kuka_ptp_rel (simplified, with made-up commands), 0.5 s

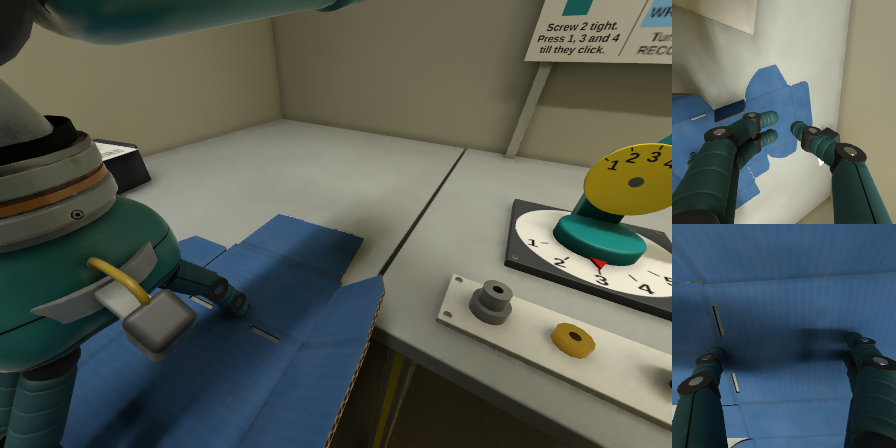R joints 84 39 -84 118 -105 80 170, 327 -41 836, -1 0 -100, -30 95 0, 126, tips 0 -75 146, 12 74 147, -12 75 147. L joints 81 71 -47 133 -104 96 78, 434 198 1062, 47 1 -88, 88 1 47, 13, tips 0 16 145, 12 -14 146, -12 -14 146. Torso joints 474. Base. Head -46 35. Camera 168 -64 1043, 57 -59 -57, -72 -70 0

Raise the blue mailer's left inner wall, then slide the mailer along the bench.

R: PTP_REL {A1 1.66, A2 -6.38, A3 1.24, A4 -10.31, A5 2.20, A6 0.31, A7 -4.80}
R: GRIP(117.6)
L: GRIP(13.8)
